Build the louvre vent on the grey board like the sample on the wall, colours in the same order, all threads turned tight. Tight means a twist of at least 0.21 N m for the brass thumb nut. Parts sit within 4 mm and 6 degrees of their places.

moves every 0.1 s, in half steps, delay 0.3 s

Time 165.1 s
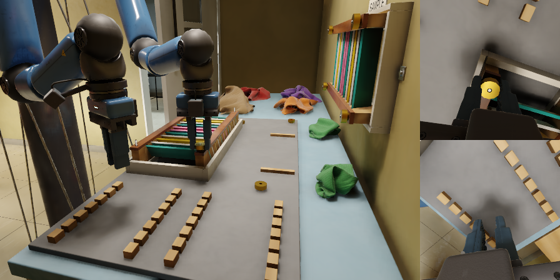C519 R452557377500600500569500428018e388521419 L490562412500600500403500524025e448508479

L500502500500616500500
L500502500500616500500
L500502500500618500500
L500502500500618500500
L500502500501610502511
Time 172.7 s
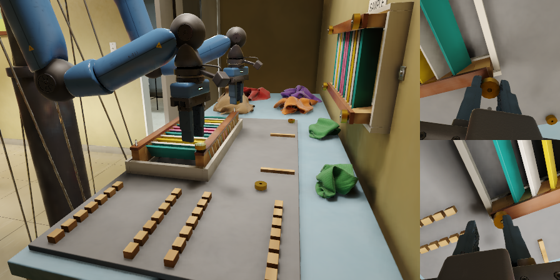C519 R488556410500600500542500591036e411519415 L521557515500600500561499579025e444519518

R499526498 L499500498500494500500
R500514500
hold
hold
hold
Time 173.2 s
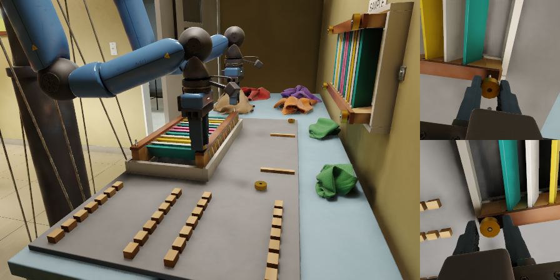C519 R490562412500600500528500596036e412519415 L519556512500600500531500595025e443519518

L498502501
L501508502501500502500
L501510502
L500508500
L500510500
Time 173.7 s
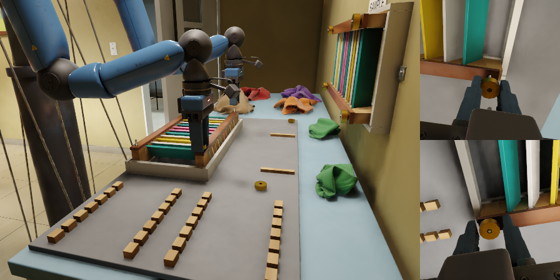C519 R490563412500600500528500596036e412519415 L519557512500600500532500595025e443519518

L500510500
hold
hold
L500500500
hold
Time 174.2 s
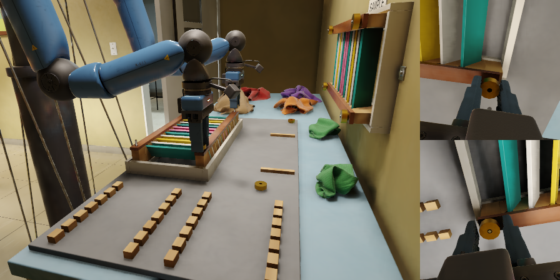C519 R490563412500600500528500596036e412519415 L520560512499600500532500595025e443519518

hold
L500506500
L498512501
L497512499501500502500
L500510500501508502500
L500504500498550501500
L500504500498592501500
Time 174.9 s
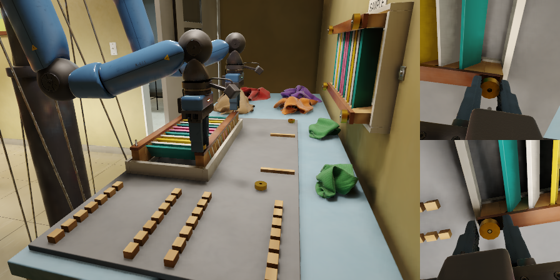C519 R490563412500600500528500596036e412519415 L520562512499600501532500595025e442519518

L500504500498612501500
L500502500496618502500
R500500500 L500502500496618502500
L500502500497616503500
L500502500497616503500
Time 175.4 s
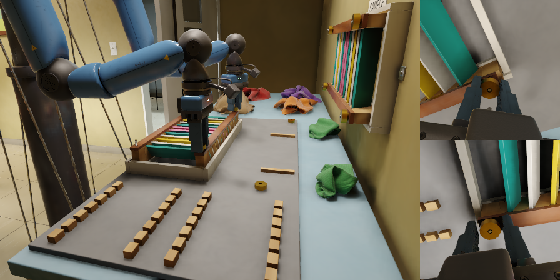C519 R490563412501600500528500596036e412519415 L520562512499600501579500562025e442519518

L500502500497616503500
L500502500499616503500
L500502500499618503500
L500502500499618503500
L500502500499616503500
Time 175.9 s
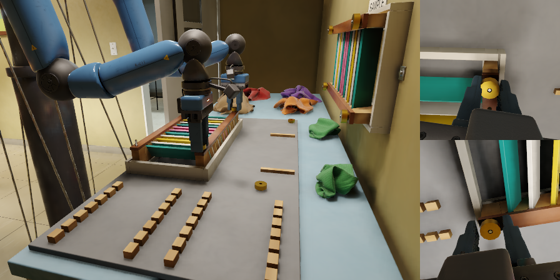C519 R490563412501600500528500596036e411519415 L520562512499600501585501447025e442519518

L500502500499616503500
L500502500497616503500
L500502500497618503500
L500502500498618501500
L500502500498616501500
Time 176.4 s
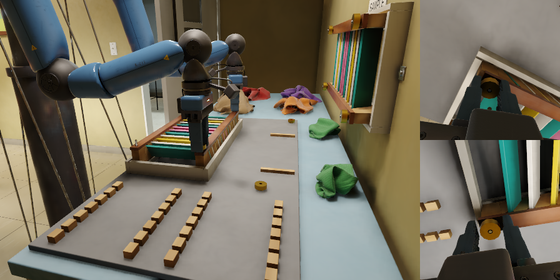C519 R490563412500600500528500596036e411519415 L520562512499600501490501400025e442519518

L500502500496616502500
L500502500497616503500
L500502500497616503500
L500502500497616503500
L500502500499618503500
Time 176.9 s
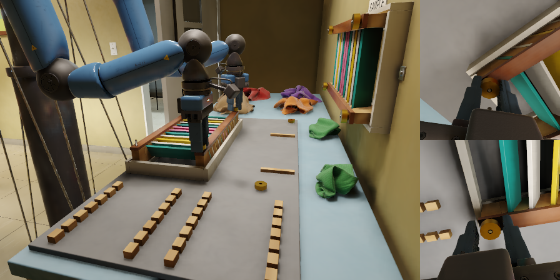C519 R490563412500600500528500596036e411519415 L520562512499600501406500465025e442519518

L500502500499616503500
L500502500499616503500
L500502500499618503500
L500502500499610503511
L500502500499568503500
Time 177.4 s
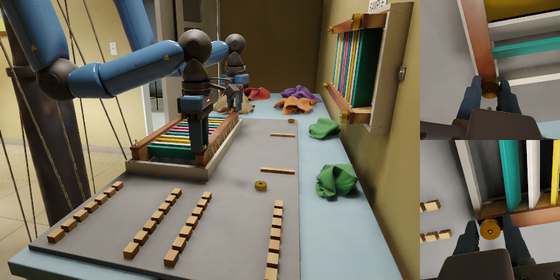C519 R490563412500600500528500596036e411519415 L520562512499600501427499568025e442519518

hold
hold
L500498500
hold
hold
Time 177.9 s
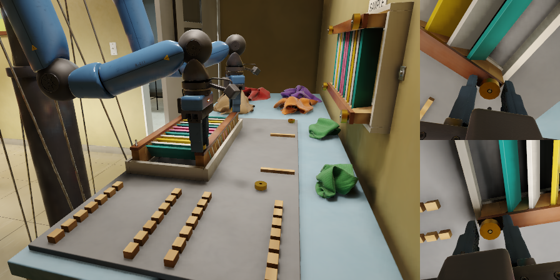C519 R490563412500600500528500596036e411519415 L520563512499600501482499598036e442519518

hold
L500500500499454498500
L500500500498406496500
R500500500501500502500 L498500501498390496500
L498498501499390498500
L500498500500390500500
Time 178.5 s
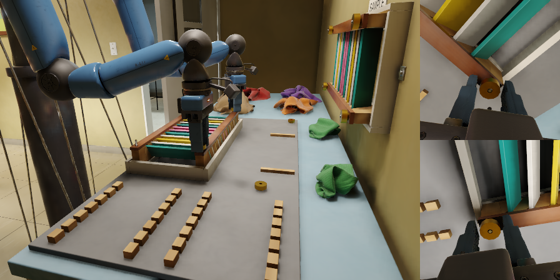C519 R490563412500600500528500596036e411519415 L520563512499600500458499591036e442519518

L500500500501390502500
L500500500498390501500
L500500500500390500500
L500500500500388500500
L500500500500388500500
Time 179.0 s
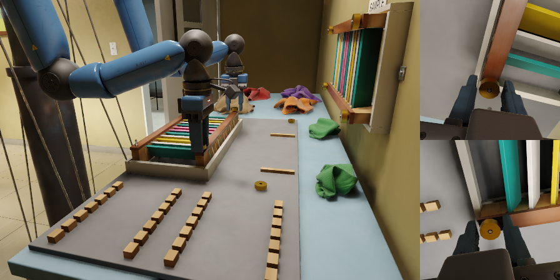C519 R490563412500600500528500596036e412519415 L520563512500600500400500509036e441519518

L498500501498390501500
L499500498498390501500
L500498500500390500500
L500498500500388500500
L500500500500388500500
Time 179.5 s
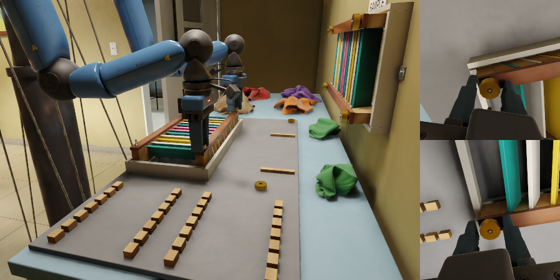C519 R490563412500600500528500596036e412519415 L519563512500600500444500417036e441519518

L500500500500390500500
L500500500498390501500
L498500501498388501500
L498500501500390500500
L500498500500390500500
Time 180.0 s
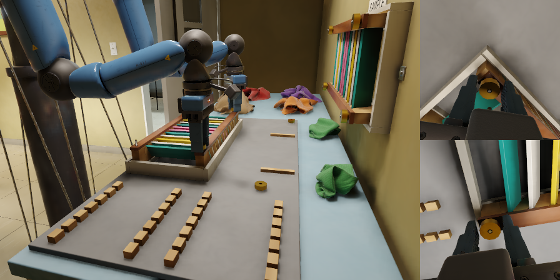C519 R490563412500600500528500596036e412519415 L520563512501600500544500410036e441519518

L500498500500388500500
L500500500500388500500
L500500500500390500500
L500500500500390500500
L500500500500390500500
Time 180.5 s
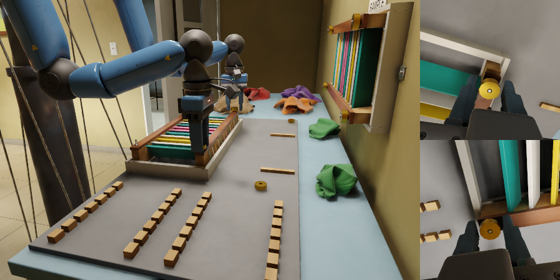C519 R490563412500600500528500596036e412519415 L520563512500600500600500495036e441519518

R500500500500500500464 L500500500500396500464
L500498500500436500500
L500498500500478500500
hold
hold
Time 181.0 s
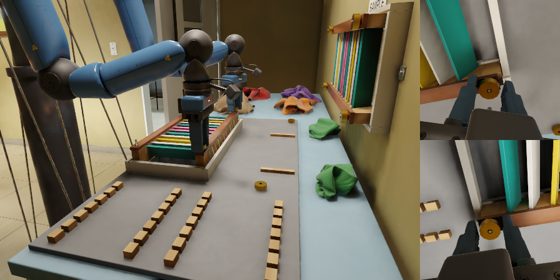C519 R490563412500600500528500596036e412519415 L520563512500600500559500580036e441519518

L500500500
R500498500502508499500 L500500500500508500500
R500498500502550499500 L500500500500548500500
R500498500500594500500 L500500500499590498500
R500498500500612500500 L500500500500610500500
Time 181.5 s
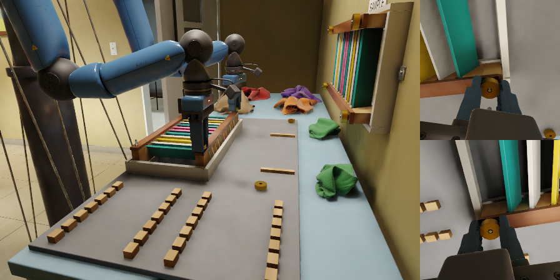C519 R490563412500600500529500596027e412519415 L520563512500600500557500582025e441519518

R500498500500616500500 L500500500500612500500
R500498500500616500500 L500500500500612500500
R500498500500618500500 L500500500500612500500
R498498501500618500500 L500500500500612500500
R498498501500616500500 L500500500500614500500
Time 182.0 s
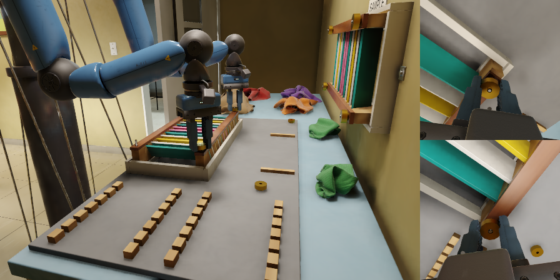C519 R490563412500600500593500536027e412519415 L520563512500600500600500509025e441519518

R498498501500616500500 L500500500500612500500
R498498501500616500500 L500500500500612500500
R498498501500616500500 L500500500500612500500
R498498501500616500500 L500500500500614500500
R498498501500616500500 L500500500500614500500
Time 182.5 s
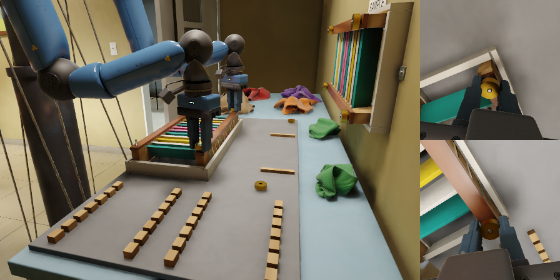C519 R490563412500600500573500432027e412519415 L520563512500600500555500417025e441519518

R498498501500618500500 L500500500500612500500
R498498501500618500500 L500500500500612500500
R498498501501616502500 L500500500500612500500
R498498501501616502500 L500500500500612500500
R498498501500616500500 L500500500500612500500
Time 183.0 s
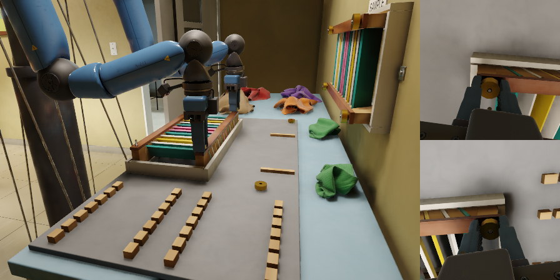C519 R490563412500600500472500404027e412519415 L520563512500600500453500412025e441519518

R498498501500616500500 L500500500500612500500
R498498501500616500500 L500498500500612500500
R498498501500616500500 L500498500500612500500
R498498501500618500500 L500498500500614500500
R499498503500618500500 L500498500500614500500
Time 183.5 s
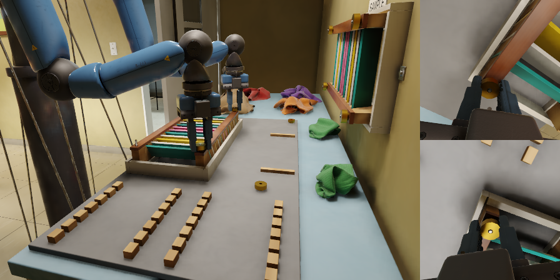C519 R490563412500600500402500482027e412519415 L520563512500600500400500499025e441519518

R499498503500616500500 L500498500500612500500
R499496503500616500500 L500498500500612500500
R498496501500608500510 L500498500500604500511
R498496501502568499509 L500498500500566500500
hold
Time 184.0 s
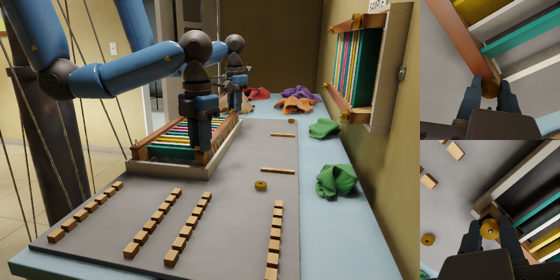C519 R490563412500600500441500581027e412519415 L520563512500600500451500587025e441519518

R500496500500504500500
hold
L498500501500500500500
hold
hold
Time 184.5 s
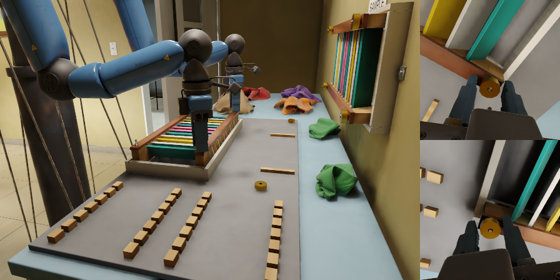C519 R490563412500600500479500598036e412519415 L520563512500600500489500599036e441519518

hold
R498500501500452500500 L498500501500452500500
R498500501500406500500 L500500500500406500500
R500500500500390500500 L500500500500392500500
R500500500500390500500 L500500500500390500500
R500500500500390500500 L500500500500388500500
R500500500500388500500 L500500500500388500500
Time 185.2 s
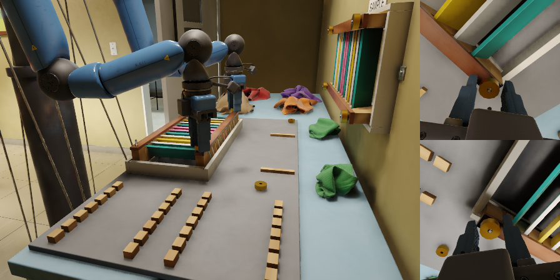C519 R490563412500600500446500584036e412519415 L520563512500600500455500589036e441519518

R500498500500388500500 L500498500500390500500
R500498500500390500500 L497498499500390500500
R500500500500390500500 L499500498500390500500
R500500500500388500500 L500500500500388500500
R500500500500388500500 L500498500500388500500
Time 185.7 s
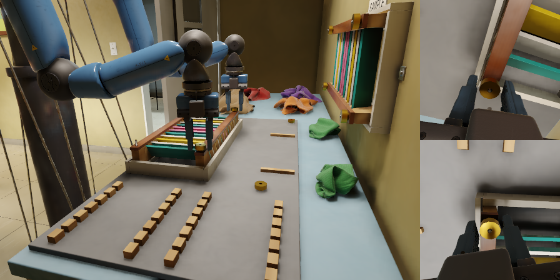C519 R490563412500600500400500494036e412519415 L520563512500600500400500505036e441519518

R500498500500390500500 L500500500500390500500
R498498501500390500500 L500500500500390500500
R500500500500390500500 L500500500500388500500
R500500500500390500500 L500498500500390500500
R500500500500390500500 L500498500500390500500
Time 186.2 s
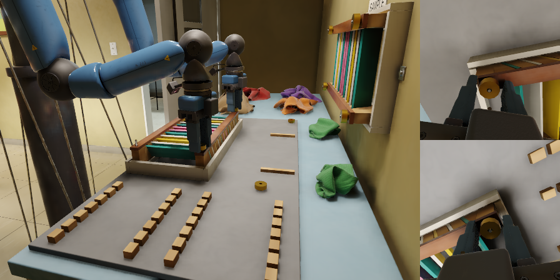C519 R490563412500600500456500410036e412519415 L520563512500600500446500416036e441519518

R500500500500390500500 L498500501500390500500
R500500500500388500500 L498500501500390500500
R500498500499388498500 L500500500499388498500
R500498500499390498500 L500500500499388498500
R498500501500390500500 L500500500500390500500
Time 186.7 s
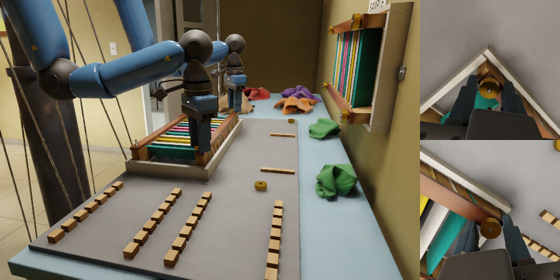C519 R490563412500600500556500417036e412519415 L520563512500600500547501412036e441519518

R498500501500388500500 L500498500500390500500
R500500500500388500500 L500498500500388500500
R500500500500390500500 L500500500500388500500
R500498500500390500500 L500500500500390500500
R500498500500396500464 L500500500500398500464
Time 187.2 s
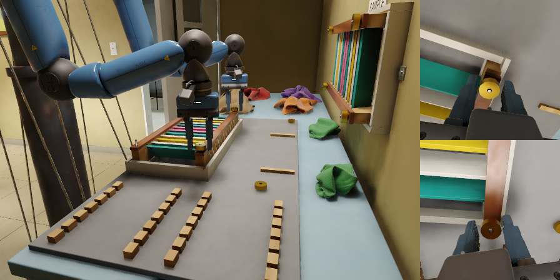C519 R490563412500600500600500509036e412519415 L520563512500600500600500497036e441519518

R500500500499436498500 L498500501500436500500
R500500500499478498500 L498498501500478500500
L500498500
hold
hold
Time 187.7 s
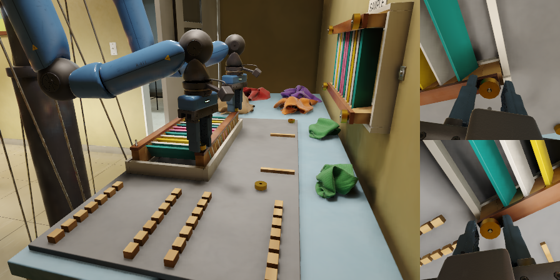C519 R490563412500600500557500582036e412519415 L520563512500600500566500575036e441519518

R500500500500508500500 L500500500500508500500
R498500501501548502500 L500500500500546500500
R498500501501590502500 L500500500500588500500
R498500501500608500500 L500500500500608500500
R498500501500612500500 L500500500500610500500
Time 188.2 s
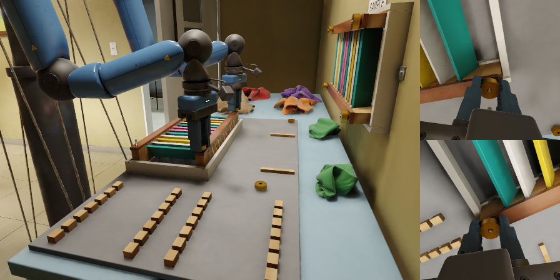C519 R490563412500600500555500583027e412519415 L519563512500600500564500577025e441519518

R498500501500612500500 L500500500500610500500
R498500501500612500500 L500500500500612500500
R498500501500612500500 L499500498500612500500
R498500501500612500500 L499500498500610500500
R498500501500614500500 L499500498500610500500
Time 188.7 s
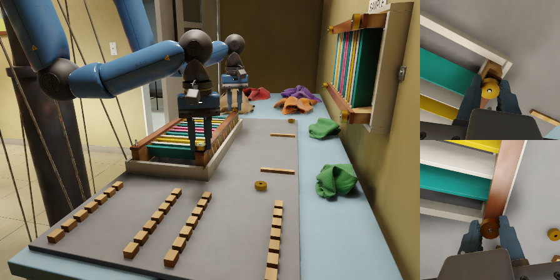C519 R490563412500600500600500501027e412519415 L520563512500600500600500492025e441519518

R498498501500614500500 L499500498500610500500
R498498501500612500500 L498500501500610500500
R498498501500612500500 L498500501500612500500
R498498501500612500500 L498500501500612500500
R498498501500612500500 L498500501500610500500
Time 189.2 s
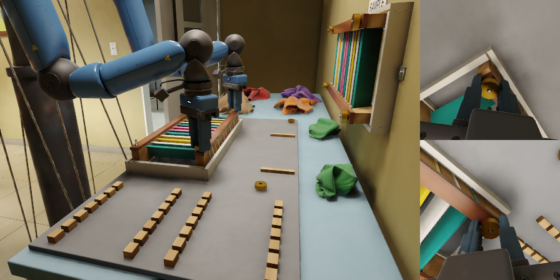C519 R490563412500600500549500413027e412519415 L520563512500600500542500409025e441519518

R498498501500612500500 L498500501500610500500
R498498501500612500500 L498500501500610500500
R498498501500612500500 L498500501500612500500
R498498501500612500500 L498500501500612500500
R498498501500612500500 L498500501500610500500
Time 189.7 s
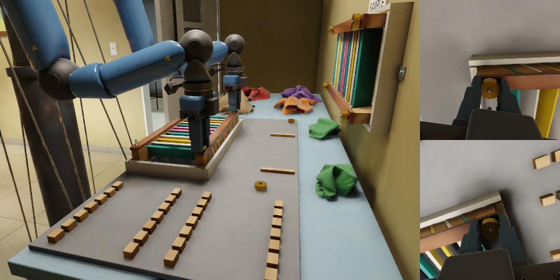C519 R490563412500600500447500415027e412519415 L520563512500600500442500419025e441519518

R498498501500612500500 L498498501500610500500
R498498501500612500500 L499498503500610500500
R498498501500612500500 L501498502500610500500
R498498501500614500500 L501498502500612500500
R498498501500612500500 L501498502500612500500
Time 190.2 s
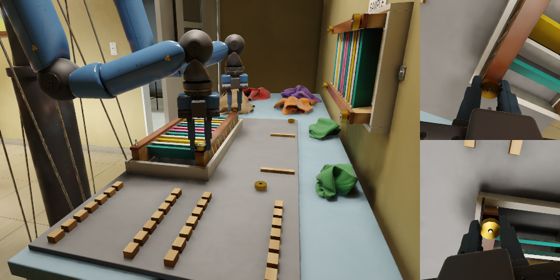C519 R490563412500600500400500506027e412519415 L520563512500600500401500511025e441519518

R499498503500612500500 L501498502500610500500
R499498503500606500510 L501498502500602500511
R498498501500566500509 L501498502500564500500
L500498500500522500500
hold
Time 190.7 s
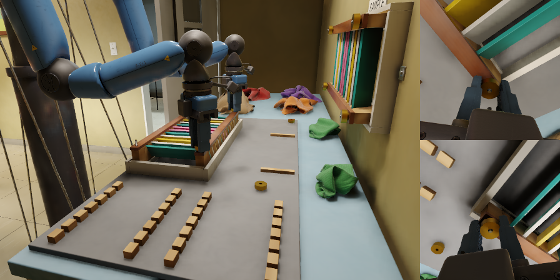C519 R490563412500600500457500590027e412519415 L519563512500600500461500592025e441519518

R500498500500500500500 L500498500500500500500
L500500500
R500500500
hold
hold
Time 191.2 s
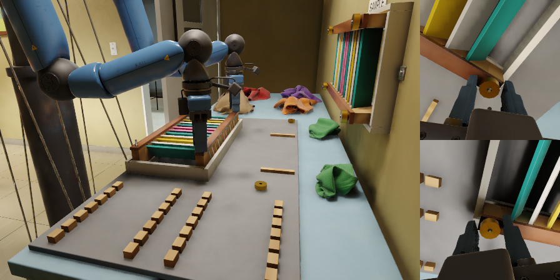C519 R490563412500600500485500599036e412519415 L519563512500600500488500599036e441519518

R500498500500456500500 L500498500500452500500
R500498500500412500500 L500498500500404500500
R500500500500398500500 L500500500500388500500
R500500500500398500500 L500500500500386500500
R500500500500398500500 L498500501500384500500
R500498500500398500500 L498500501500384500500
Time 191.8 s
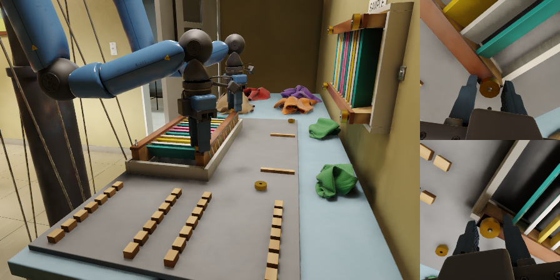C519 R490563412500600500446500584036e412519415 L520563512500600500445500584036e441519518

R500498500500396500500 L500500500500386500500
R500500500500396500500 L500498500500386500500
R500500500500398500500 L500498500500386500500
R500500500500398500500 L500500500500386500500
R500500500500398500500 L500500500500386500500
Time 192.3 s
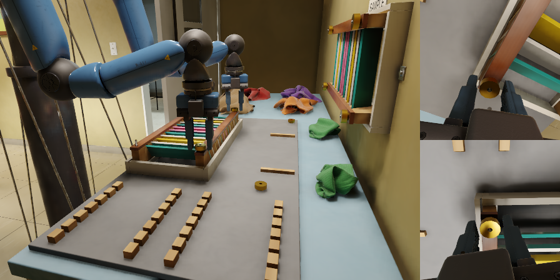C519 R490563412500600500401500511036e412519415 L520563512500600500400500500036e441519518

R498500501500398500500 L500500500500386500500
R498498501500398500500 L500500500500386500500
R500498500500396500500 L500500500500386500500
R500500500500396500500 L498498501498386501500
R500500500500404500500 L498498501498386501500
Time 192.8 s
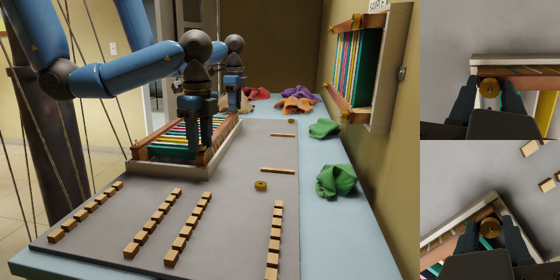C519 R490563412500600500443500418036e412519415 L520563512501600500463501407036e441519518

R500500500500442500500 L500500500500386500500
R500500500500480500464 L500500500500394500464
L500500500500434500500
L500500500500476500500
hold
